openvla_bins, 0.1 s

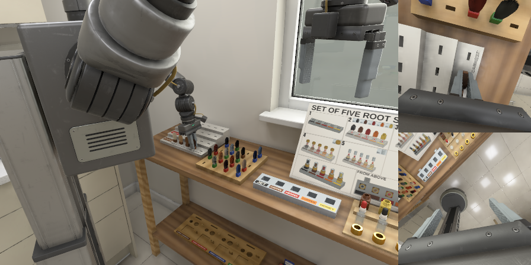R 232 -89 438, 6 91 41, 38 36 -85, 110. L -26 64 1202, 19 94 30, -65 35 -68, 11. Base. Camera 584, -6 -91 -41

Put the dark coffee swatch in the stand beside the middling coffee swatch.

128 128 128 128 128 128 255 127 128 128 128 128 128 57 128 128 128
